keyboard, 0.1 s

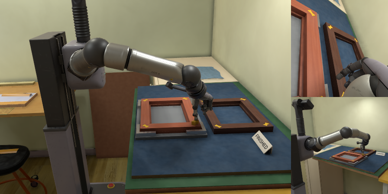R 184 420 852, -2 100 3, 72 0 70, 27, tips 12 12 104, 13 67 105, 6 37 62, -8 34 55. Base. Camera 493, -2 37 93, 100 4 0

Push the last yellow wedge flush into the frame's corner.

> f2 s1
